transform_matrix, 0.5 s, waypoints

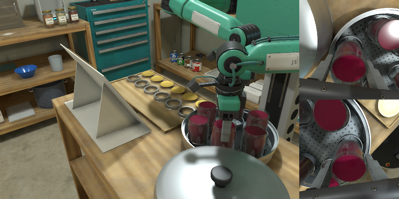R 498 159 902, 0 -1 -100, -68 -74 1, 65. L 663 253 900, 0 0 -100, -67 -74 0, 65. Base. Camera 1136 624 1326, -47 -74 -49, -83 56 -5
right matrix: 0.737 -0.675 -0.004 0.498 -0.675 -0.737 -0.005 0.159 0.001 0.006 -1.000 0.902; gripper: 0.065
left matrix: 0.738 -0.675 -0.003 0.663 -0.675 -0.738 0.004 0.253 -0.005 -0.001 -1.000 0.900; gripper: 0.065
base: 0.000 0.000 0.000

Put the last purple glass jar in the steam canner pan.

right matrix: 0.737 -0.675 -0.003 0.497 -0.675 -0.737 -0.006 0.156 0.001 0.007 -1.000 0.902; gripper: 0.056
left matrix: 0.738 -0.675 -0.003 0.662 -0.675 -0.738 0.004 0.250 -0.004 -0.001 -1.000 0.902; gripper: 0.056
